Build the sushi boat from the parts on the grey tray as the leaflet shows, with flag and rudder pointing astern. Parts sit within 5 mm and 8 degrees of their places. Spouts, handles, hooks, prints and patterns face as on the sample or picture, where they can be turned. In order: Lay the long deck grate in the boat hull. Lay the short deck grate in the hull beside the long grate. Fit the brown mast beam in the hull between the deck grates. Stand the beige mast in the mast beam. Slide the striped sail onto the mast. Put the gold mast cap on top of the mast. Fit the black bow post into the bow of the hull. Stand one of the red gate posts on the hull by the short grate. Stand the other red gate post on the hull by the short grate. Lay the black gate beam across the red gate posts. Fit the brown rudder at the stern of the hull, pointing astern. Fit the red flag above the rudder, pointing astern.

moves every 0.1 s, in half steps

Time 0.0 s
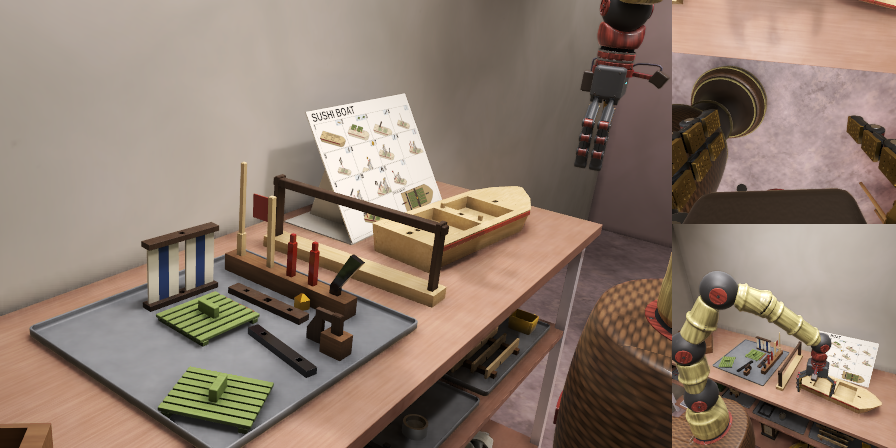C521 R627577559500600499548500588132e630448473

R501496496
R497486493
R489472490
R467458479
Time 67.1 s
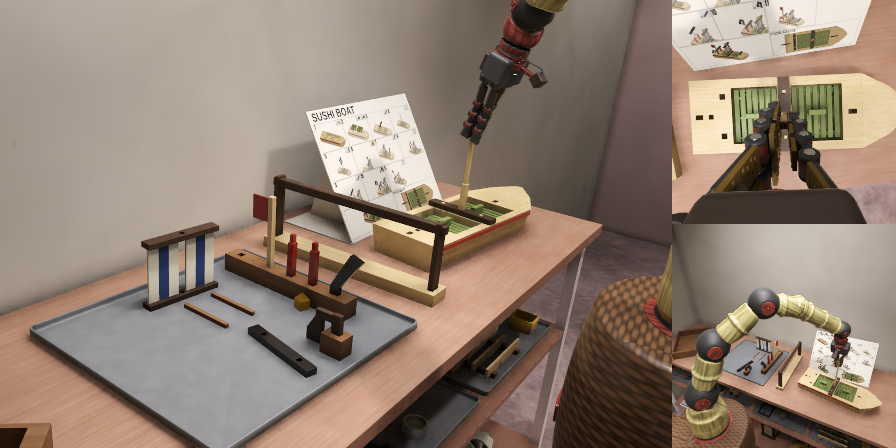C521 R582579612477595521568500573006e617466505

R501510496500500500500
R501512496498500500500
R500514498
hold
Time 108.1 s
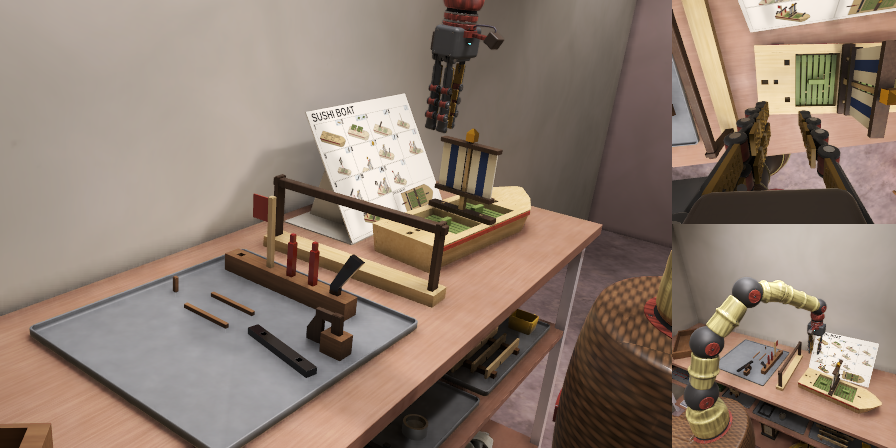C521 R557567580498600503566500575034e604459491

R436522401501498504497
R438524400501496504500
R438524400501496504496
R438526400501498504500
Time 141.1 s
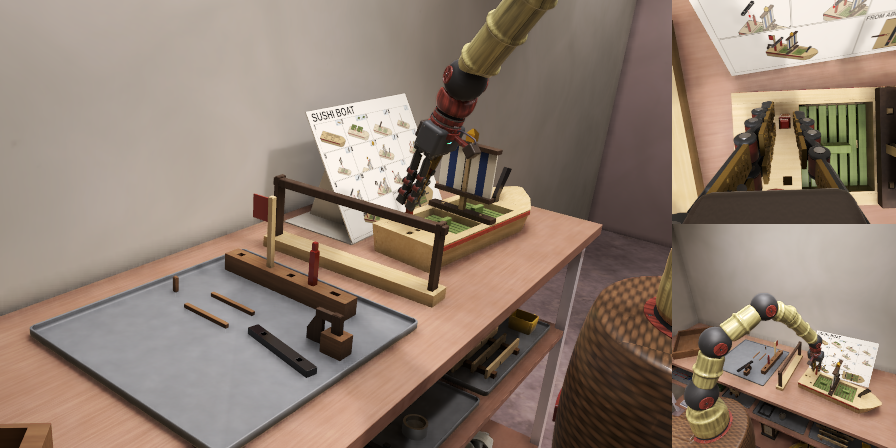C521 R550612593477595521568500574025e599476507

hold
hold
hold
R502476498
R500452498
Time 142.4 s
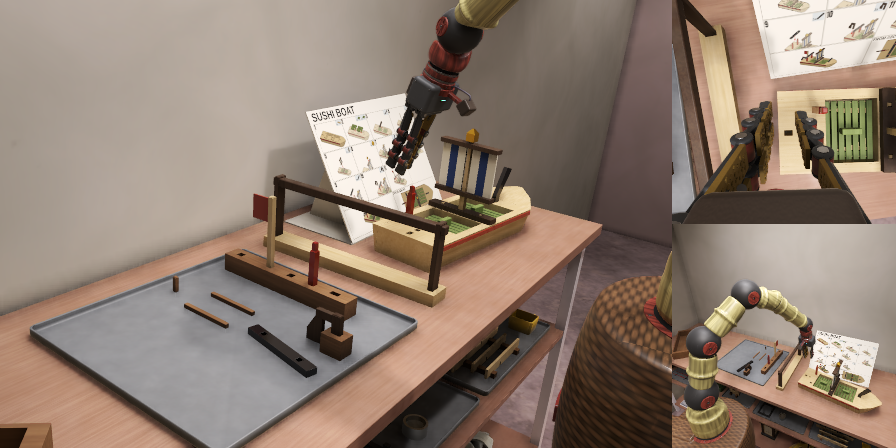C521 R540588578477595522567500574026e600461489

R433488397498496500500
R433492397498496500500
R433498397498496500500
R433500397498494500500
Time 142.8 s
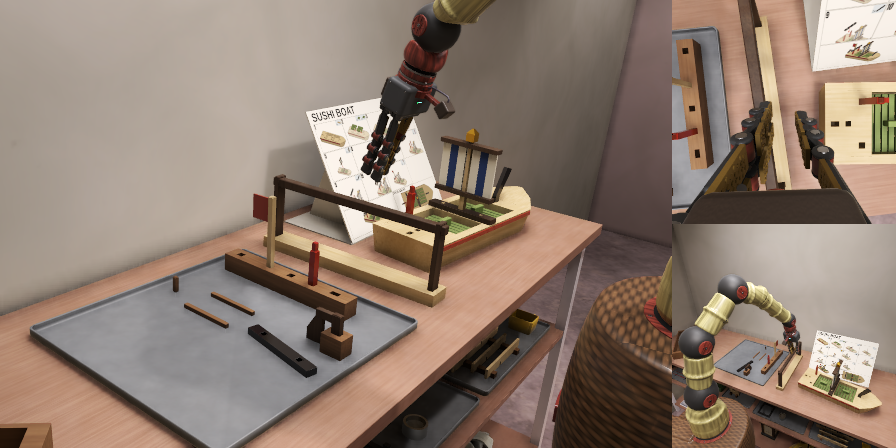C521 R526587558477595521566499576026e597458479

R435502395
R435504395498496502503
R435512397498496502500
R434518399498494502500
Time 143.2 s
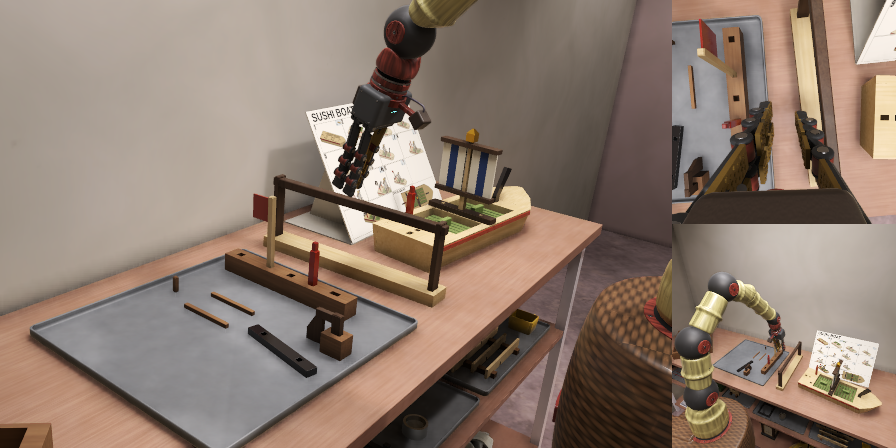C521 R513589537477595520563499577026e592457471

R439528406
R448534417
R462536442
R477536462
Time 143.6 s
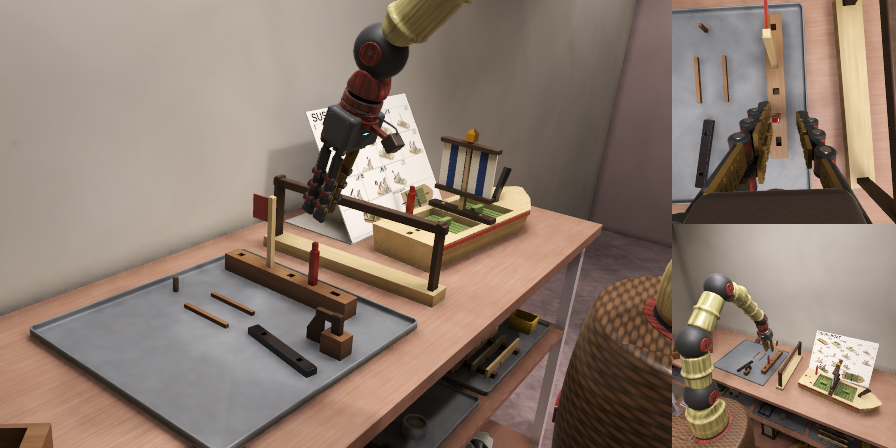C521 R502595521476595519562499578029e585459466

R493530483
R499520494
R502508500
hold
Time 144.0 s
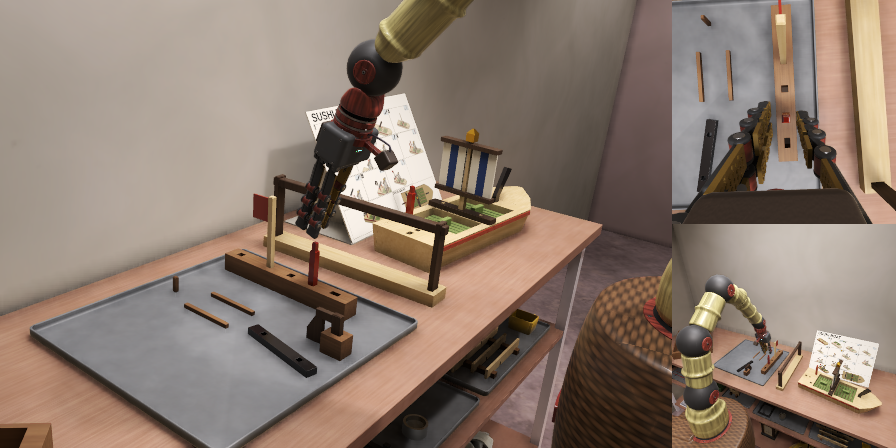C521 R500601518476595519562500578029e582461467

hold
hold
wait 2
R504498503
hold
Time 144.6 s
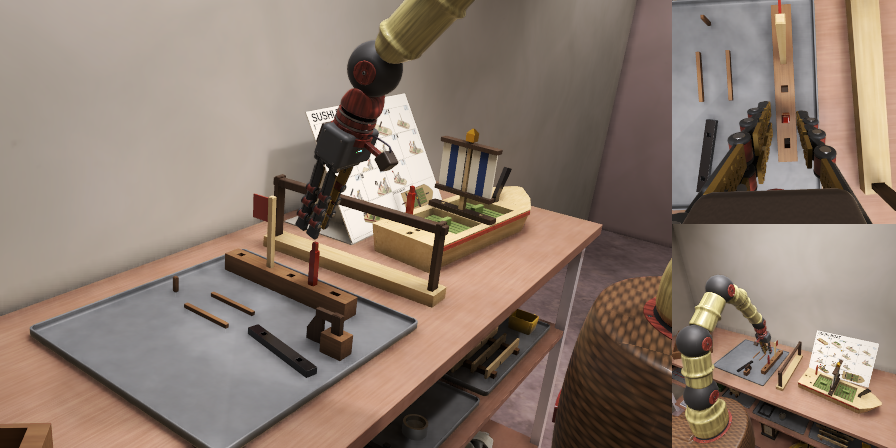C521 R500601518476595519562500579029e582461467

hold
hold
R504516501
R504534501502502500500
R506552501
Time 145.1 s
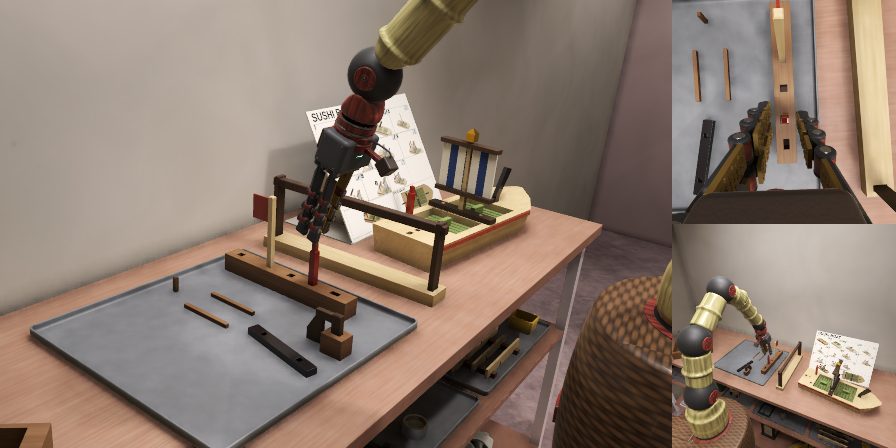C521 R501604519476595519562500578029e581463468

R502554500
R504548501
R502540498
R502526500
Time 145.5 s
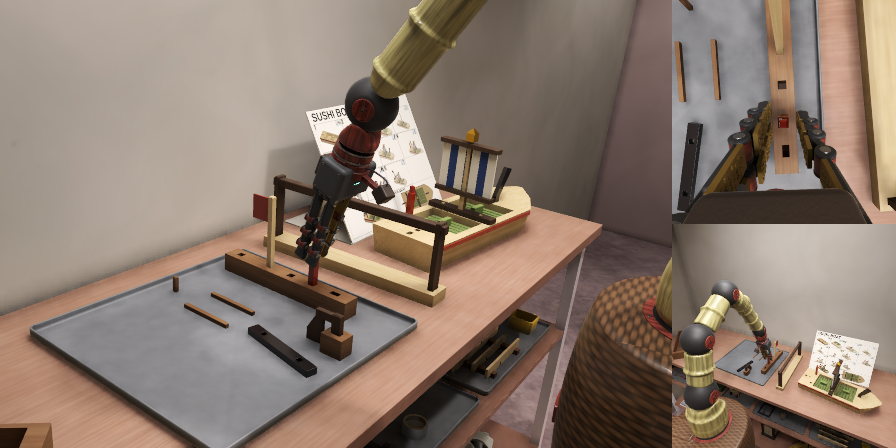C521 R501615519476595520563500578029e576468471

R502518500
R504508501
hold
hold
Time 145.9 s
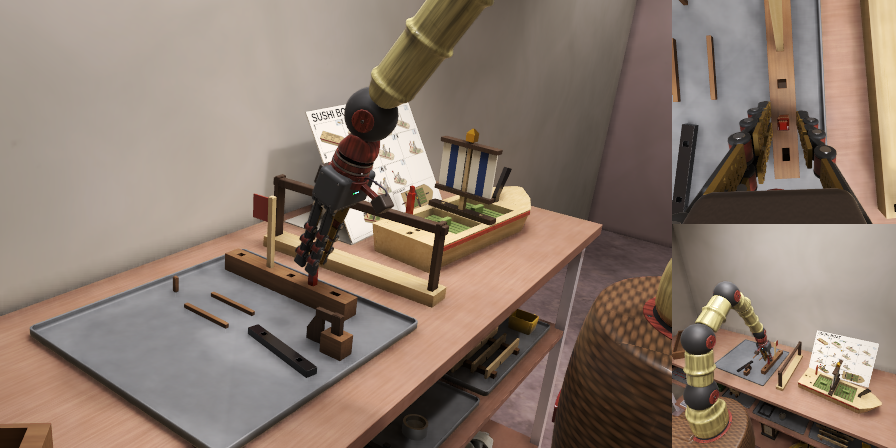C521 R501618519476595520563500578029e575470472

R502496500500500500471
hold
hold
hold
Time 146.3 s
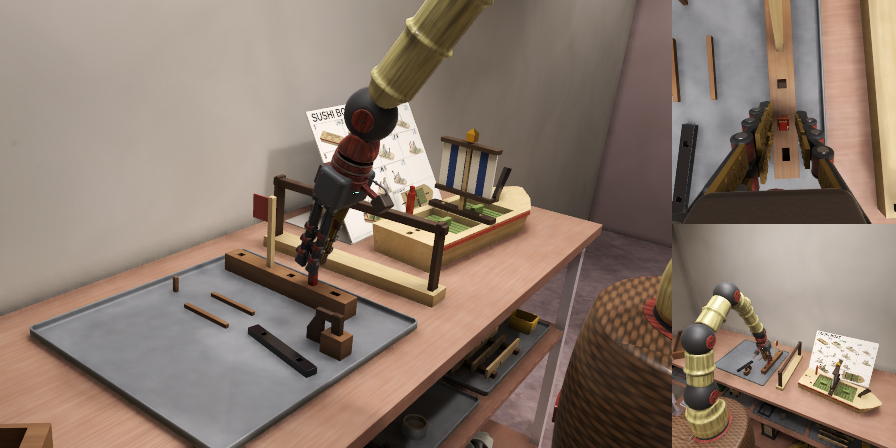C521 R501618519476595520563499578022e575470472

hold
hold
hold
hold
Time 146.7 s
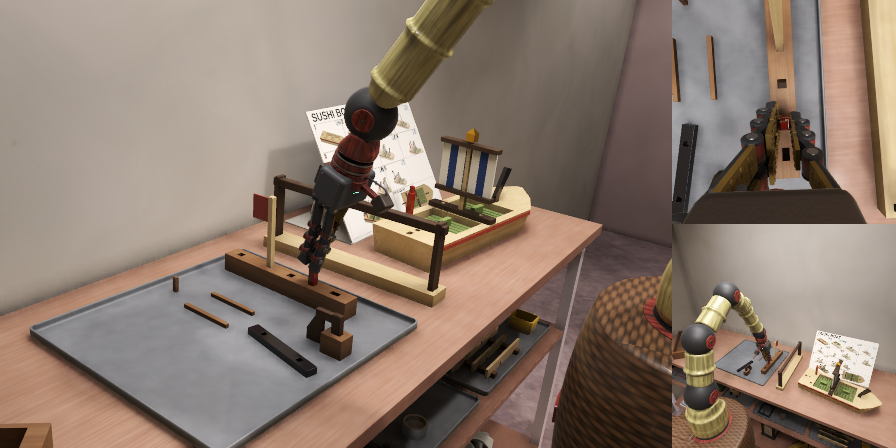C521 R501618519476595520563499578011e575470472

hold
hold
hold
hold
